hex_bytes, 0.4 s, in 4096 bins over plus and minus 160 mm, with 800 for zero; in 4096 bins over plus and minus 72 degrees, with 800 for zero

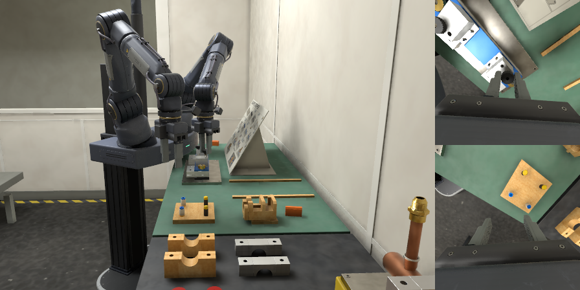R -137 287 978, 0 100 0, 64 0 -77, 62. L -46 333 1290, 1 100 0, 73 0 -68, 24. Base. Camera 449, 0 24 97, 100 0 0

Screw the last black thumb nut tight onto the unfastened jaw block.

800800800800800800702800801877800800800FF8800800800
